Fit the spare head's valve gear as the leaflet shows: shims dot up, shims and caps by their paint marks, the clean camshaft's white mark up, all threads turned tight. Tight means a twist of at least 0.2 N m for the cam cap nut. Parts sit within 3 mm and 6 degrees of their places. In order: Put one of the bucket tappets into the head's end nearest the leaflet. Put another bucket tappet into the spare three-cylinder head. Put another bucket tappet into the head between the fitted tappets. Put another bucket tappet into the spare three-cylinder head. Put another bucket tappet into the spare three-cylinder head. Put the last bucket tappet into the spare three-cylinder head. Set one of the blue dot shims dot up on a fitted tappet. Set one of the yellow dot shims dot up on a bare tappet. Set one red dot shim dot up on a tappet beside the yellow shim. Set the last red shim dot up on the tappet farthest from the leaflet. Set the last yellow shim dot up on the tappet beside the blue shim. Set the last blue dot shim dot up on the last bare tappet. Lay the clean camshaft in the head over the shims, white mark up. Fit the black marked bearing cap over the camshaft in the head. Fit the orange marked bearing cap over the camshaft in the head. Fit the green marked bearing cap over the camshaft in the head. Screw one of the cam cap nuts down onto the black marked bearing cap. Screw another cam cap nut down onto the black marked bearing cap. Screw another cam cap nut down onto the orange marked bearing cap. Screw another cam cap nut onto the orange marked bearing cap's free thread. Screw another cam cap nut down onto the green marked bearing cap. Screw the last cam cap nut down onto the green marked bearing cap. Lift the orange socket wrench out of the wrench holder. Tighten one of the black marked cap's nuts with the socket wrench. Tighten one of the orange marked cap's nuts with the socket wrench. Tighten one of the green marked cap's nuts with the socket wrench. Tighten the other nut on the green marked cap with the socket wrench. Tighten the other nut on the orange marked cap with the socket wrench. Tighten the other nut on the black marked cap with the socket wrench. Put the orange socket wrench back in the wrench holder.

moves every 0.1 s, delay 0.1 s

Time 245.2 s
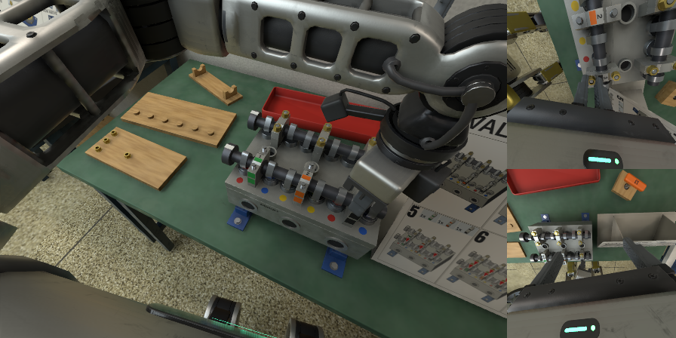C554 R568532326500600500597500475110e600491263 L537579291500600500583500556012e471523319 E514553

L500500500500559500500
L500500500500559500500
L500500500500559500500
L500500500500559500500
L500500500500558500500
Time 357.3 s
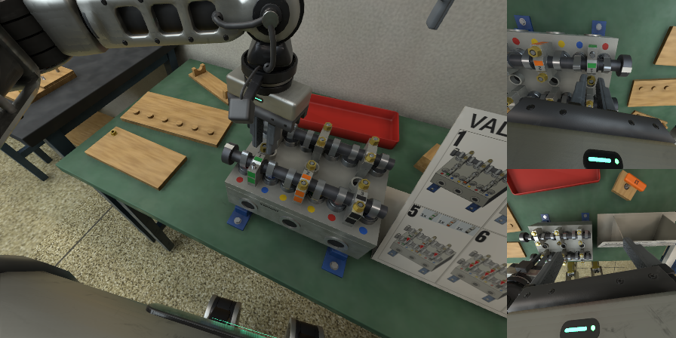C554 R567532326500600500597500475110e600490263 L502578321500600500413500550018e431530323 E514553

L500500500500441500500
L500501500500441499500
L500500500500446500500
L500500500500466500500
L501500500500487500500
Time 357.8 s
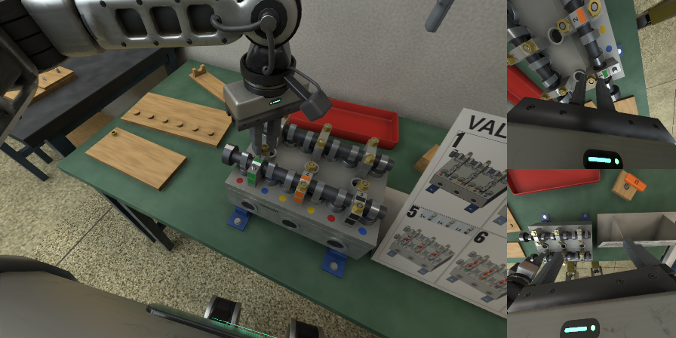C554 R568533326500600500597500475110e601491263 L502579321500600500415500448018e430530323 E514553

hold
hold
L500500500500501500490
hold
hold
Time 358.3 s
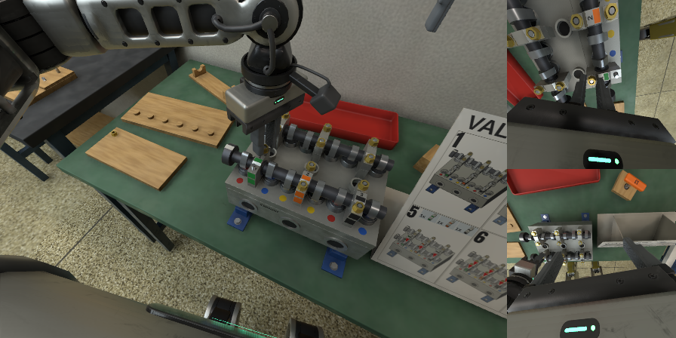C554 R568533326500600500597500475110e601491263 L503579321500600500421500439012e430530323 E514553

hold
L500500500500504500496
L500500500500524500500
L500500500500546500500
L500500500500556500500
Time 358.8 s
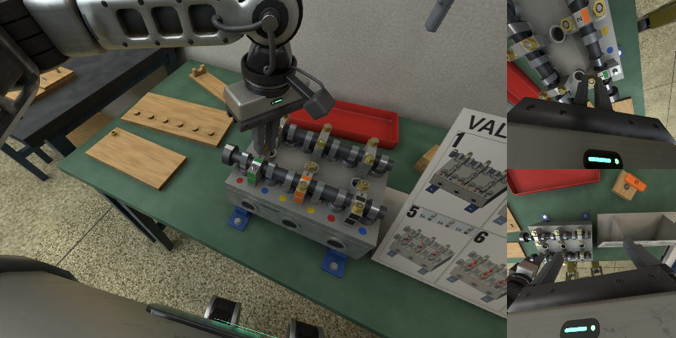C554 R568533326500600500597500475110e601491263 L503579321500600500409500460012e430530323 E514553

L500500500500558500500
L500500500500559500500
L500500500500559500500
L500500500500559500500e500496501
L500500500500559500500
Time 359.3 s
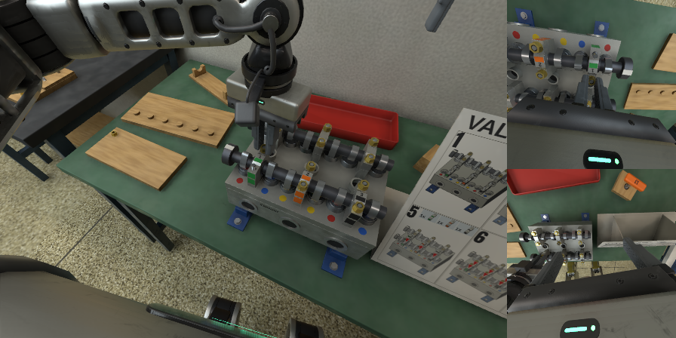C554 R567533326500600500597500475110e601491263 L503579321500600500421500562012e431531323 E514553

L499500500500558500500
L499500500500558500500
L499500500500559500500
L499500500500559500500
L499500500500559500500
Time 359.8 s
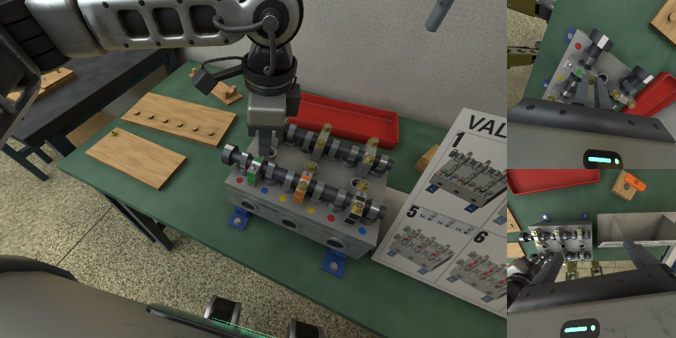C554 R567532326500600500597500475110e600491263 L503579321500600500518500598012e431530323 E514553

L499500500500559500500
L499500501500559500500
L499500501501559500500
L500500501501558500500
L500500501500558500500
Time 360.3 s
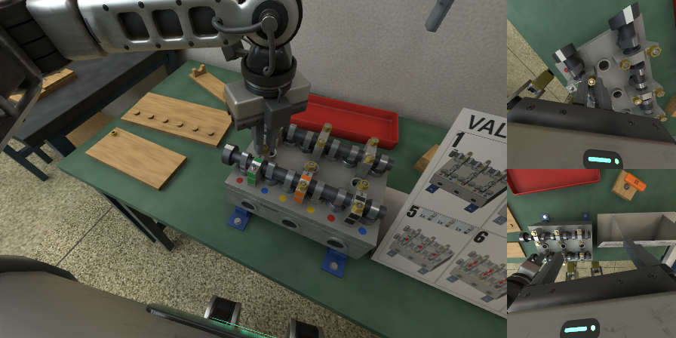C554 R567532326500600500597500475110e600491263 L503579321500600500596500529012e430531323 E514553

L500500501500559501500
L500500501500559500500
L500500501500559500500
L500500501501558500500e498497500
L500500501501558500500
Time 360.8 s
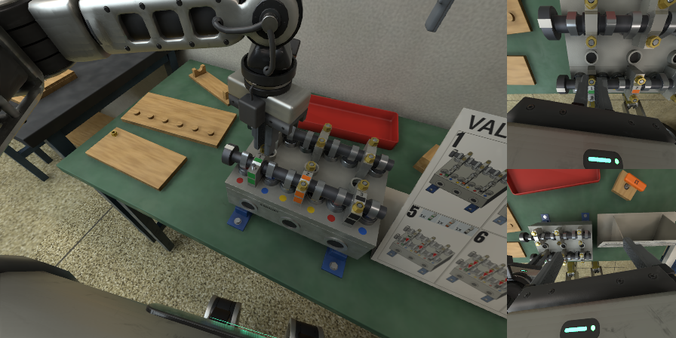C554 R568532326500600500597500475110e601491263 L503579321500600500570500428012e431531323 E514553

L500500501500555500500
L500500500500535500500
L500500500500513500510
L500499500500502500506
hold
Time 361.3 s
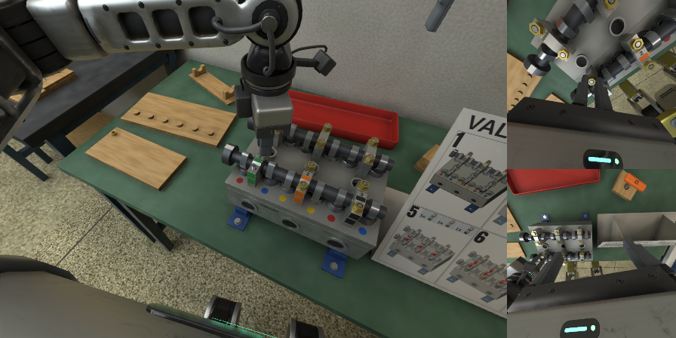C554 R568532326500600500597500475110e600491263 L503579321500600500514500401022e431531323 E514553

L500500500
L500500500501496500500
L500500500500478500500
L500500500500459500500
L500501500500449500500
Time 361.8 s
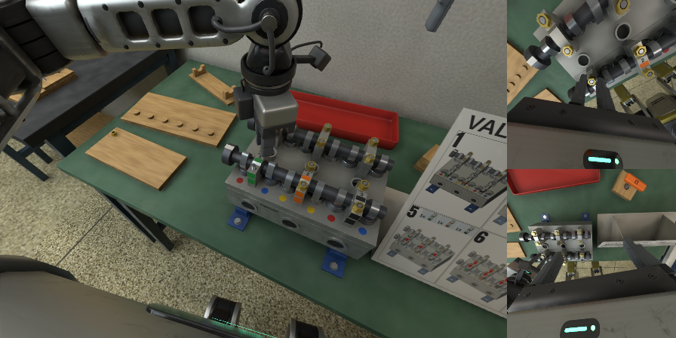C554 R568532326500600500597500475110e600491263 L503579321500600500535500406018e431531323 E514553

L500500500500448500500
L500500500500447500500
L500500500500447500500
L500500500500447500500e500496501
L500500500500447499500
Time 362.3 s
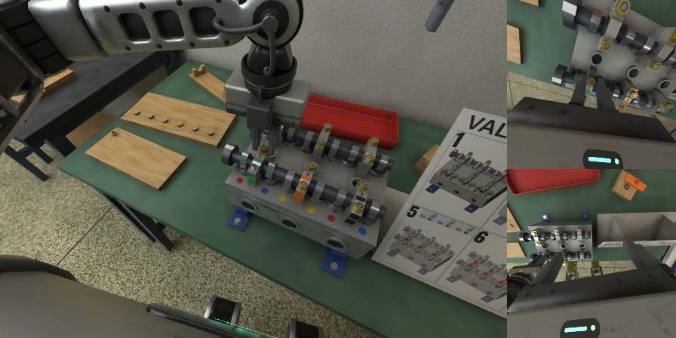C554 R568532326500600500597500475110e600490263 L502579321500600500597500477018e431531323 E514553

L500500500500447499500
L500500500500448500500
L500500500500448500500
L500500500500447500500
L500500500500447500500
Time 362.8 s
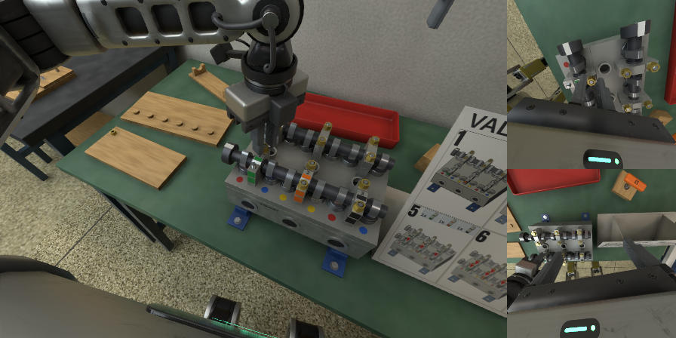C554 R567532326500600500597500475110e600490263 L502578321500600500574500568018e431530323 E514553

L500500500500447500500
L500500500500447500500
L500500500500451500500
L500500500500469500500
hold
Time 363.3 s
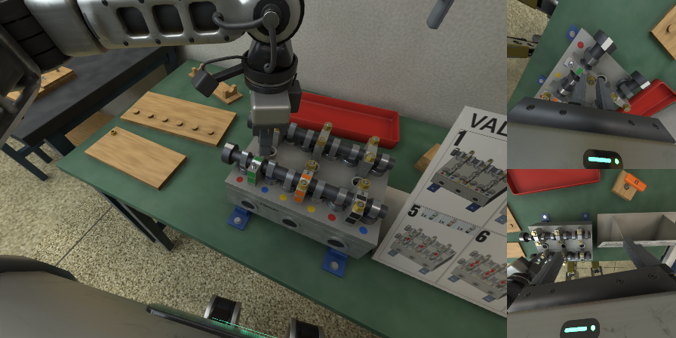C554 R567532326500600500597500475110e600490263 L502578321499600500490500600018e431530323 E514553

L500500500500498500500
hold
hold
L500500500500501500490
hold
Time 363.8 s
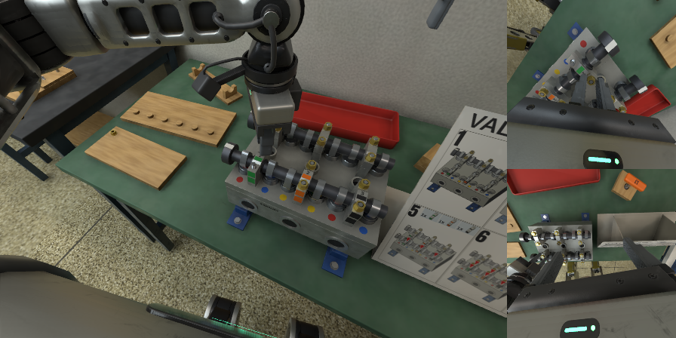C554 R568532326500600500597500475110e600490263 L502578321499600500486500599018e431530323 E514553

hold
hold
L500500500500503500496
L500500500500521500500
L500500500500541500500
L500500500500551500500e499496500
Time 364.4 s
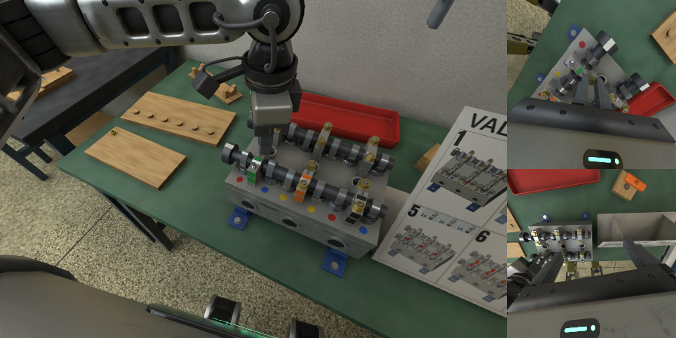C554 R568532326500600500597500475110e600490263 L503578321499600500499500600012e431530323 E514553

L500500500500553500500
L500500500500553500500
L500500500500553500500
L500500500500553500500
L500500500500553500500
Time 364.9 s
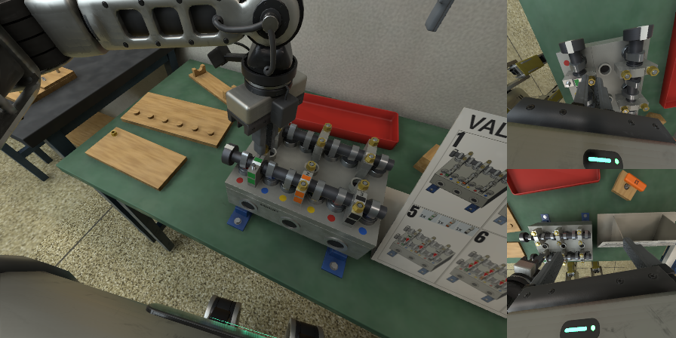C554 R567532326500600500597500475110e600491263 L503579321500600500582500557012e431530323 E514553

L500500500500553500500
L500500500500553500500
L500500500500553500500
L500500500500552500500
L500500500500552500500
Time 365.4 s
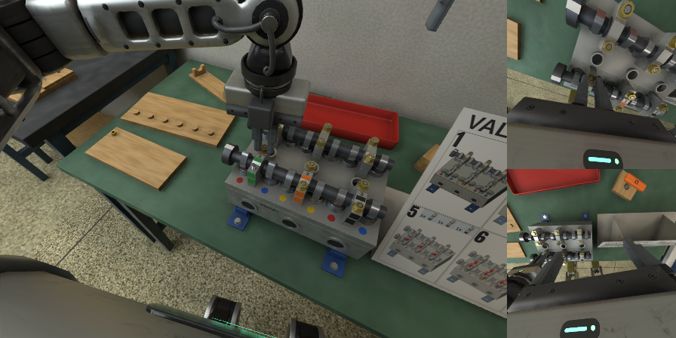C554 R568532326500600500597500475110e600491263 L503579321500600500593500464012e431531323 E514553

L500500500500553500500
L500500500500553500500
L499500500500549500500
L499500500500531500500
L499500500501512500500
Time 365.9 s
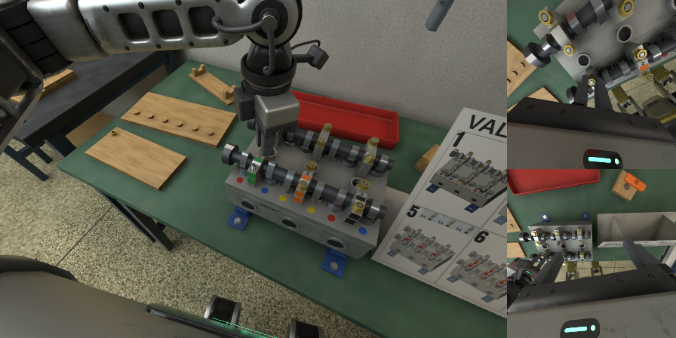C554 R568532326500600500597500475110e600491263 L503579321501600500524500403012e430531323 E514553

hold
L500500500500500501500
hold
hold
L499500500500499500510
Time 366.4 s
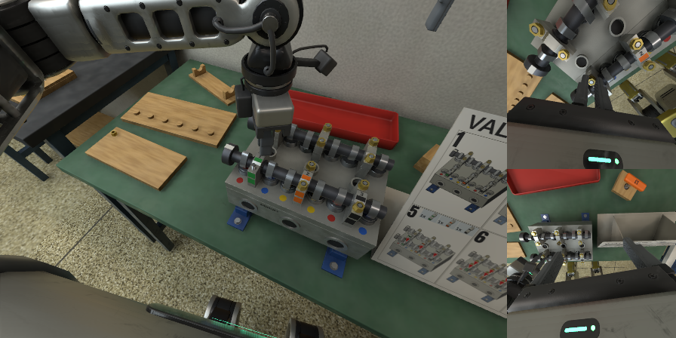C554 R568532326500600500597500475110e600490263 L503579321500600500513500401012e431531323 E514553

L499500500500500500507
L500500500500500500500
hold
L500498500
L498488501500498500500
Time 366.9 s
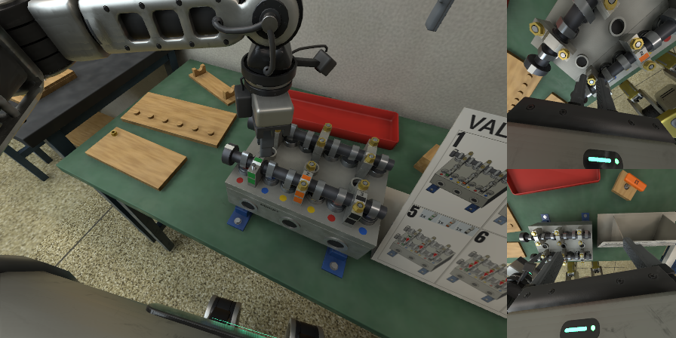C554 R568532326500600500597500475110e600491263 L503579321500600500514500401019e431531323 E514553

L494479503500495500500
L484479508500490500500e483485496
L472485512500485500500e472490493
L465494515500482500500
L462502517500482500500
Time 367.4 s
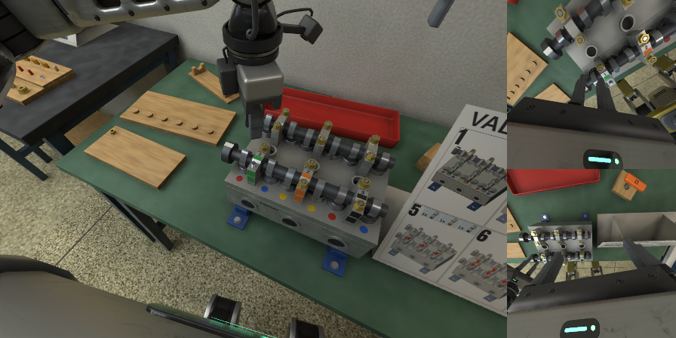C554 R568531326500600500597500475110e600490263 L496570324500600500528500404019e424526322 E514553

L461510518500481500500
L462512518500481500500
L462514517500481500500
L462514517500481501505
L462514517500481501500
